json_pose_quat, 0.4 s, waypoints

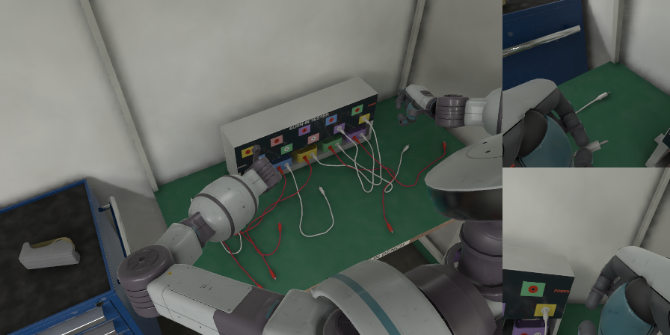R 685 -456 243, 43 10 -90, 82 -47 34, 7, tips 24 39 133, 26 78 135, 9 55 93. L 741 140 92, 34 -25 -91, -29 -95 15, 0, tips 25 -45 132, 27 -68 135, 9 -56 78. Base. Camera -124 405 1190, 64 -25 -73, -43 -90 -8
{"right": {"position": [0.685, -0.456, 0.243], "rotation": [0.073, 0.829, 0.511, 0.213], "gripper": 0.007, "thumb": [0.024, 0.039, 0.133], "index": [0.026, 0.078, 0.135], "middle": [0.009, 0.055, 0.093]}, "left": {"position": [0.741, 0.140, 0.092], "rotation": [0.102, 0.968, -0.131, 0.190], "gripper": 0.000, "thumb": [0.025, -0.045, 0.132], "index": [0.027, -0.068, 0.135], "middle": [0.009, -0.056, 0.078]}, "base": [0.000, 0.000, 0.000]}

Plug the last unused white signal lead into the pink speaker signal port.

{"left": {"position": [0.756, 0.053, 0.128], "rotation": [0.174, 0.972, -0.025, 0.154], "thumb": [0.027, -0.059, 0.125], "index": [0.031, -0.054, 0.126], "middle": [0.009, -0.055, 0.079]}}
